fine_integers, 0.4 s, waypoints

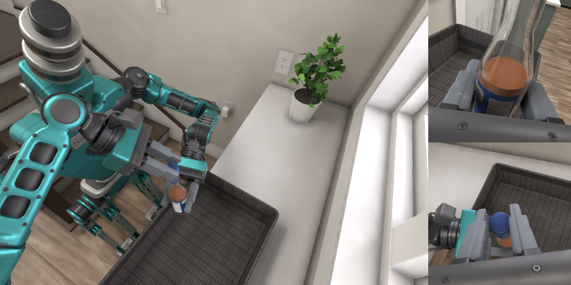R 421 -39 1214, 66 33 -67, 45 -90 0, 26. L 426 -58 1070, 25 -94 -22, -97 -25 0, 50. Camera 620 -225 1606, -30 56 -77, 87 49 1
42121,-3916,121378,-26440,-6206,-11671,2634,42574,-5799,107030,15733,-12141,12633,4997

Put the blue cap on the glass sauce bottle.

42048,-3916,120650,-26437,-6208,-11674,0,42562,-5774,107073,15731,-12143,12634,4041
